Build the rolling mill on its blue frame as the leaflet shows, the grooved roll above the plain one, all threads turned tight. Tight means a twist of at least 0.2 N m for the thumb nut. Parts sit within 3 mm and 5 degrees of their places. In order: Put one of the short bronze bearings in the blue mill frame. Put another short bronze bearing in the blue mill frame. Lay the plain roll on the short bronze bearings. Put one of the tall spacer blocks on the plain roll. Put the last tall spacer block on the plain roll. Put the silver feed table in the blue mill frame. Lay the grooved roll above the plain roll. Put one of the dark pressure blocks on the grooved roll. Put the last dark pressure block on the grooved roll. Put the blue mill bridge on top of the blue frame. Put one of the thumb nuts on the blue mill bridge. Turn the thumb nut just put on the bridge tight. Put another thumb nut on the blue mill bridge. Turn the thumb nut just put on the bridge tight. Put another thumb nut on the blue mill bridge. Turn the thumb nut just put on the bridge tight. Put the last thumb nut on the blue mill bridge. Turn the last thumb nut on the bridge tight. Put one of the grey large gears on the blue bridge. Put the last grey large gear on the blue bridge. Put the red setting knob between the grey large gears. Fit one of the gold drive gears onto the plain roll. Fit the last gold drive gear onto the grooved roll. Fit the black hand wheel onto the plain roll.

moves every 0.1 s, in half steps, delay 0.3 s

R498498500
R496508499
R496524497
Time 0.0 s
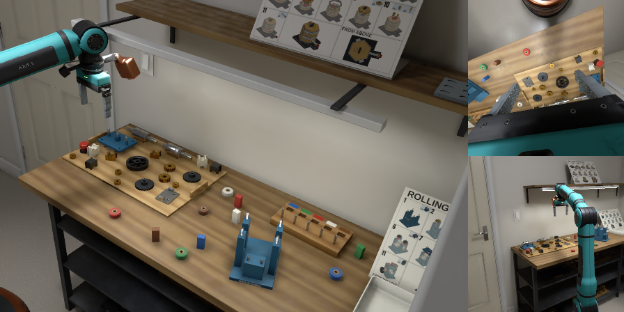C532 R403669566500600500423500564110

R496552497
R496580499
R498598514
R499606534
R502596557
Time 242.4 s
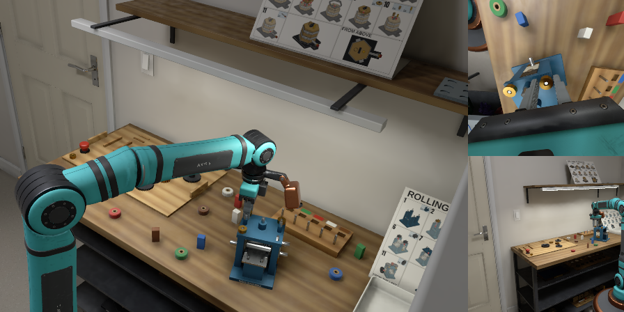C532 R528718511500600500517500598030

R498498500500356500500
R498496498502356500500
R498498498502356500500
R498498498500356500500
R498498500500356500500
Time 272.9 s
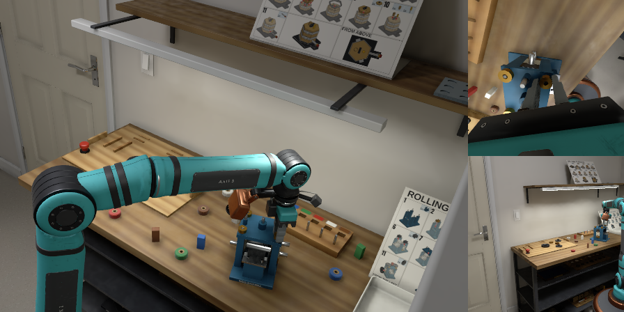C532 R548717487500600500515500401024

R498498500500638500500
R498498500502642500500
R498498500502644500500
R498498500500644500500
R498498500500644500500
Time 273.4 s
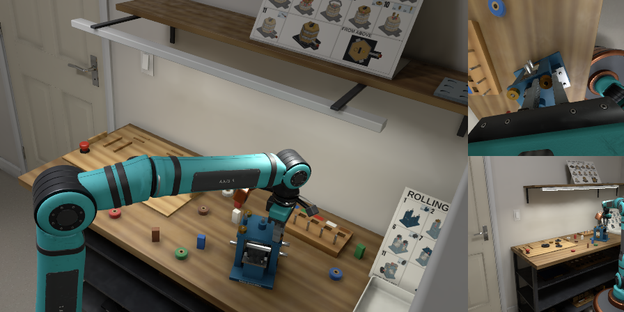C532 R549717487500600500449500414024

R496498499500642500500
R496498499500642500500
R496498499500644500500
R496498499500644500500
R496498499500644500500
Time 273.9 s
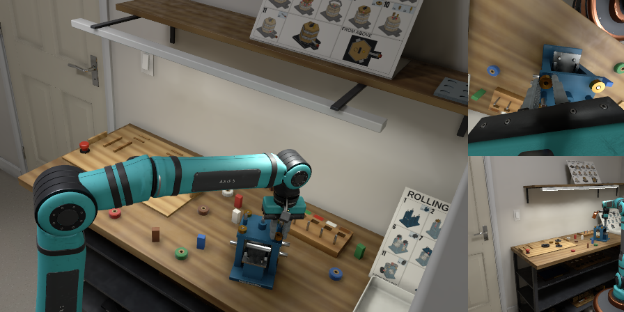C532 R549717487500600500400500498024

R496498499500644500500
R496498499500644500500
R496498499500644500500
R496498499500642500500
R496498499500642500500
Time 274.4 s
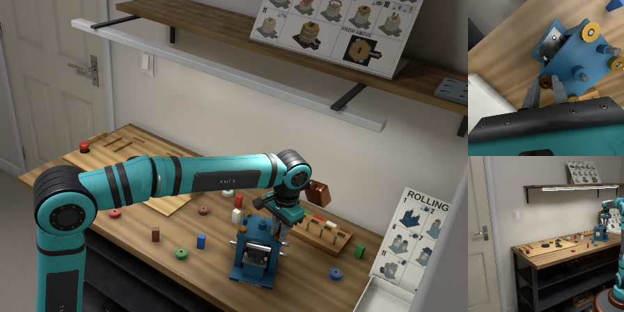C532 R549717487500600500447500585024

R496498499500642500500
R496498499500644500500
R496498499500644500500
R496498499500644500500
R496498499500644500500
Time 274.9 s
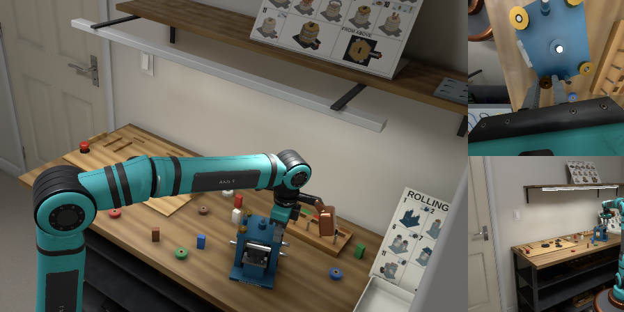C532 R549717487500600500544500590024

R496498499500644500500
R496498499500644502500
R496498501500642500500
R496498501500614500500
R496498499500570500500
